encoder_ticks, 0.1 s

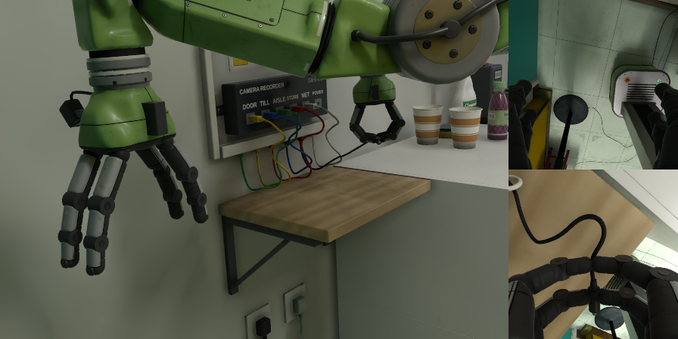R joints 25 -24 85 38 133 126 -95, 435 -372 102, -5 -2 -100, -90 -44 5, 0, tips 18 -8 131, 18 6 131, -18 11 129, -18 -11 129. L joints 35 -35 92 53 56 -142 111, 381 405 167, 0 0 -100, 0 -100 0, 126, tips 18 74 147, 18 -74 147, -18 -74 147, -18 74 147. Torso joints 821. Base. Camera -24 765 353, 56 -79 -24, -82 -56 -7
2329,1775,3010,2484,3565,3477,962,0,18,-8,131,18,6,131,-18,11,129,-18,-11,129,2442,1654,3093,2650,2681,429,3311,126,18,74,147,18,-74,147,-18,-74,147,-18,74,147,821,0,0,2048

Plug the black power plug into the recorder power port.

2338,1853,3010,2456,3475,3620,1175,0,18,12,114,18,-24,104,-18,-16,108,-18,17,108,2442,1652,3097,2648,2684,426,3313,126,18,74,147,18,-74,147,-18,-74,147,-18,74,147,820,0,0,2048
